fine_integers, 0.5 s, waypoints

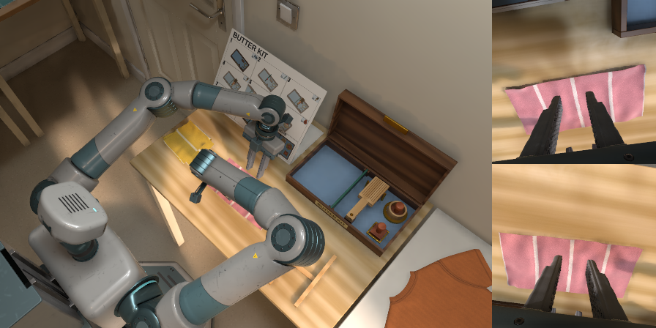R 479 -69 74, 26 0 -97, 0 100 0, 36. L 595 -69 74, -27 0 -96, 0 -100 0, 36. Base. Camera 98 -557 1259, 36 38 -85, 71 -71 -2
47885,-6904,7417,-51,28769,57,3627,59505,-6866,7394,31114,20,-4212,3613,0,0,0

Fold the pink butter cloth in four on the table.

50071,-7676,1481,-594,28172,129,5227,59023,-7325,1437,30953,588,-5107,5214,9,-15,-1
